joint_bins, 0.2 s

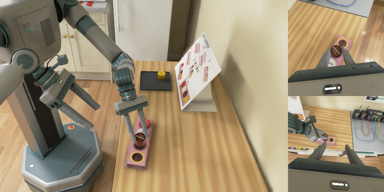R joints 62 56 -41 131 -114 89 41, 600 -258 294, 60 24 -77, 37 -93 0, 80. L joints 51 3 -52 90 -150 86 25, 704 -110 90, 46 -31 -83, -56 -83 0, 46. Torso joints 737. Base. Camera 990 -669 834, -34 69 -64, 89 45 2

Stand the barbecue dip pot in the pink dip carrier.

128 128 128 128 128 128 128 159 124 129 126 124 126 121 127 86 128 128 128 128
